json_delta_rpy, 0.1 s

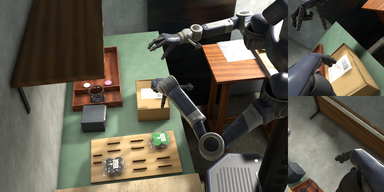R 552 -248 249, 72 34 -61, 50 37 79, 96, tips 15 -12 123, 24 103 125, 7 106 125, -10 40 66, -22 39 59. L 526 -27 159, 17 -12 -98, -14 98 -14, 96, tips 15 12 123, 24 -106 124, 7 -107 125, -10 -40 66, -21 -39 60. Base. Camera 485 1127 1250, 8 -72 -69, -100 -6 -4

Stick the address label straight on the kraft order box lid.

{"right": {"position": {"x": 0.0, "y": 0.3, "z": 0.1}}, "left": {"position": {"x": -2.3, "y": 18.6, "z": 9.4}, "rotation": {"roll": 0.6, "pitch": -3.8, "yaw": 0.5}}}
